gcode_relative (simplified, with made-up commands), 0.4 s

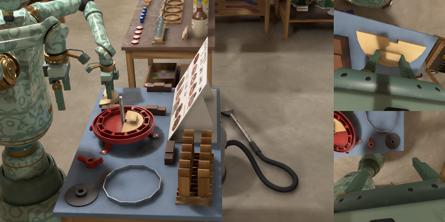R 302 -367 1182, 0 0 -100, 0 -100 0, 110. L 369 251 830, 0 -1 -100, 12 99 -1, 46. Base. Camera 602 -1648 1915, 1 85 -53, 100 -4 -4

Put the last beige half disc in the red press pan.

T2 G91 G1 X0.4 Y-9.4 Z38.0 A0.0 B0.1 C6.3 S35.9
